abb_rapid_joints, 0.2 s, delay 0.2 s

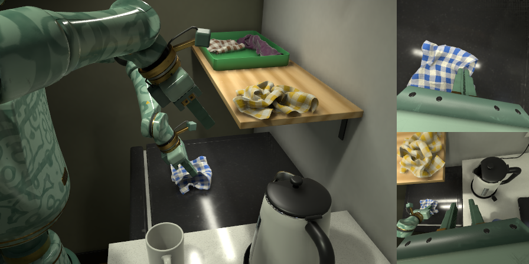R joints 145 52 -123 123 -111 75 40, 473 -218 398, 56 8 -83, 13 -99 0, 28. L joints 88 21 -121 99 61 -70 -60, 505 86 54, 51 -2 -86, -3 -100 0, 2. Torso joints 404. Base. Camera 348 -768 679, 18 86 -48, 98 -21 -1
T_ROB_R: MoveAbsJ [145.5,51.8,-123.3,123.0,-110.8,75.1,40.4], vmax, fine, tool0;
T_ROB_R: g_MoveTo 27.7;
T_ROB_L: MoveAbsJ [87.8,20.8,-120.5,99.2,60.7,-69.7,-60.3], vmax, fine, tool0;
T_ROB_L: g_MoveTo 1.7;
Set_torso [404.5];
Set_base [0.0,0.0,0.0];

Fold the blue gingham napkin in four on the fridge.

T_ROB_R: MoveAbsJ [145.2,51.8,-123.4,123.0,-111.0,74.9,40.6], vmax, fine, tool0;
T_ROB_L: MoveAbsJ [95.0,24.0,-120.0,105.6,67.2,-72.1,-61.4], vmax, fine, tool0;
T_ROB_L: g_MoveTo 3.0;
Set_torso [406.0];
Set_base [0.2,0.0,0.0];
